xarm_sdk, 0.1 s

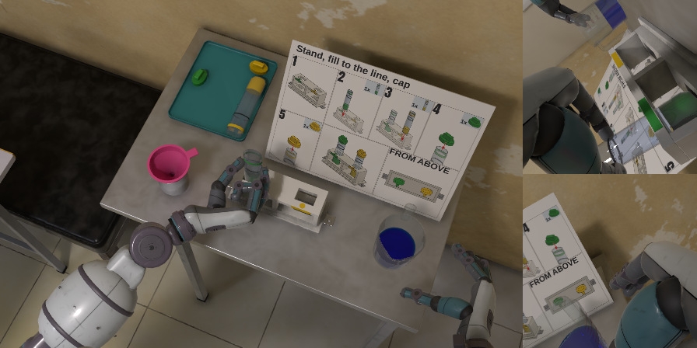R 694 -2 109, 11 84 -53, 99 -13 0, 119, tips 21 -12 152, 30 126 155, 6 129 154. L 580 401 144, 92 39 6, -39 92 0, 18, tips 21 -32 153, 23 -84 154, 9 -55 79. Camera 226 3 1281, 29 30 -91, 71 -70 -1
right.set_servo_cartesian([693.7, -2.5, 108.8, 179.7, -57.8, 82.6])
right.set_gripper_position(850)
right.move_thumb(21.5, -11.9, 152.4)
right.move_index(29.9, 126.5, 154.6)
right.move_middle(5.7, 128.6, 154.5)
left.set_servo_cartesian([580.0, 401.0, 143.8, -4.0, 86.3, 18.9])
left.set_gripper_position(125)
left.move_thumb(21.5, -32.0, 152.9)
left.move_index(22.8, -84.4, 154.3)
left.move_middle(8.8, -55.4, 78.6)

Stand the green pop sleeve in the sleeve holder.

right.set_servo_cartesian([693.6, -2.4, 108.9, 179.7, -57.8, 82.6])
right.move_thumb(21.4, -12.1, 153.1)
right.move_index(29.9, 128.3, 154.8)
right.move_middle(5.7, 128.7, 154.5)
left.set_servo_cartesian([580.7, 400.3, 134.8, -3.5, 86.3, 19.4])
left.set_gripper_position(16)
left.move_thumb(23.4, -51.2, 148.0)
left.move_index(25.6, -65.9, 149.4)
left.move_middle(8.8, -55.4, 78.5)
